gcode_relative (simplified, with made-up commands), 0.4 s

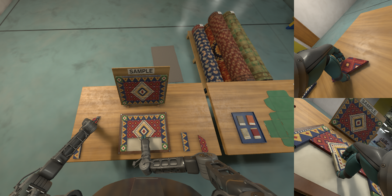R 177 26 833, 20 1 -98, 98 3 20, 45, tips 15 16 125, 23 75 125, 6 75 125, -10 43 56. L 330 496 818, 0 0 -100, -40 -92 0, 55, tips 15 -12 125, 24 -82 125, 6 -82 125, -10 -40 66. Base. Head 0 69. Camera 216 0 1737, 36 0 -93, 0 -100 0

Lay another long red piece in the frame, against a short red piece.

T1 G91 G1 X3.1 Y0.8 Z-4.0 A0.0 B0.0 C0.0 S29.6
T2 G91 G1 X0.1 Y0.9 Z-0.8
